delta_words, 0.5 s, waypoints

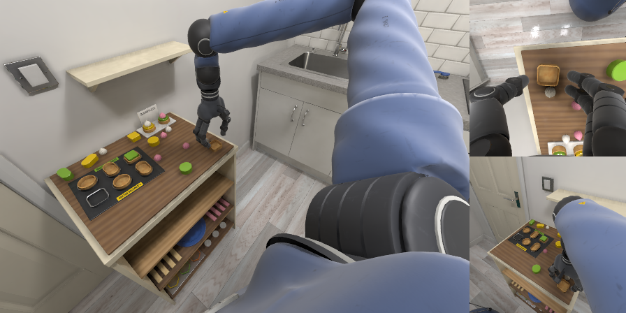R -85 494 601, 0 100 1, -72 0 -70, 71, tips 0 -47 177, 15 46 178, -15 46 178. Base. Camera 563, 0 71 70, 100 0 0

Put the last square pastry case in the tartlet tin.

R down 22 cw 1 close 12t500507500i500493500m500493500 B500500500
